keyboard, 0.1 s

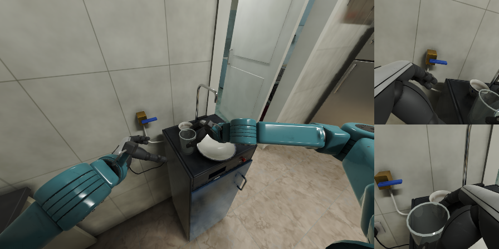R 9 346 375, -71 71 3, 4 0 100, 55, tips 15 12 124, 21 83 125, 4 81 125. L -108 300 278, 61 59 52, 65 -1 -76, 96, tips 15 9 124, 21 -102 125, 4 -102 125. Camera 416, 0 59 81, 100 0 0

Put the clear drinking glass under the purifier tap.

R> f2 x15
